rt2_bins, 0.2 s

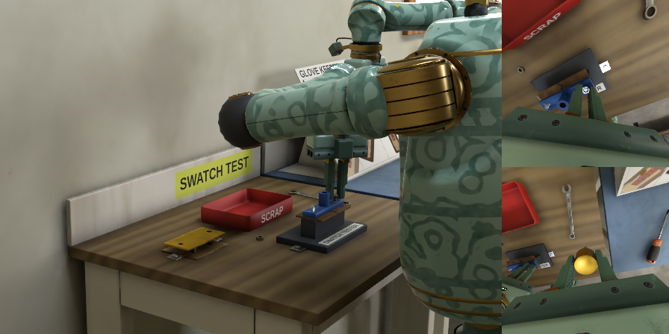R 405 -287 1061, 1 1 -100, 0 -100 -1, 37. L 350 -69 942, 0 1 -100, -65 -76 0, 12. Base. Camera -387 1345 1387, 54 -81 -24, -83 -56 1

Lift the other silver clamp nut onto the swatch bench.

0 128 128 128 128 128 128 181 128 128 129 128 128 208 255 128 128 128
